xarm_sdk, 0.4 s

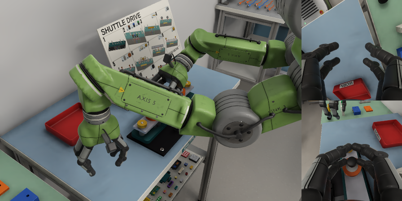R 435 130 992, 15 84 -52, 98 -18 0, 0, tips 18 -6 146, 18 7 146, -18 17 146, -18 -17 146. L 414 379 964, 0 -1 -100, 48 88 -1, 52, tips 19 34 147, 18 -34 147, -18 -34 147, -18 34 147. Base. Camera 37 727 1530, 45 -67 -59, -82 -57 2
right.set_servo_cartesian([434.6, 129.9, 992.4, -179.7, -58.8, 79.5])
right.set_gripper_position(0)
right.move_thumb(18.1, -5.7, 146.1)
right.move_index(18.4, 7.2, 146.1)
right.move_middle(-18.4, 17.1, 146.3)
right.move_ring(-18.4, -17.2, 146.1)
left.set_servo_cartesian([414.5, 379.0, 964.2, -179.7, 0.3, 151.5])
left.set_gripper_position(351)
left.move_thumb(19.0, 34.0, 146.5)
left.move_index(18.4, -34.0, 146.6)
left.move_middle(-18.4, -33.7, 146.7)
left.move_ring(-18.4, 33.8, 146.6)
base.move(0.0, 0.0, 0.0)

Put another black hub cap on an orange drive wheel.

right.set_servo_cartesian([433.7, 129.4, 979.0, -179.7, -58.8, 79.5])
right.set_gripper_position(2)
right.move_thumb(18.1, -3.4, 145.1)
right.move_index(18.4, 3.7, 144.4)
right.move_middle(-18.4, 13.0, 144.4)
right.move_ring(-18.4, -13.5, 144.8)
left.set_servo_cartesian([414.4, 378.9, 964.3, -179.8, 0.2, 151.5])
left.set_gripper_position(357)
left.move_thumb(19.0, 34.2, 146.6)
left.move_index(18.4, -34.3, 146.6)
left.move_middle(-18.4, -34.0, 146.7)
left.move_ring(-18.4, 33.6, 146.7)
base.move(-0.2, 0.1, 0.0)
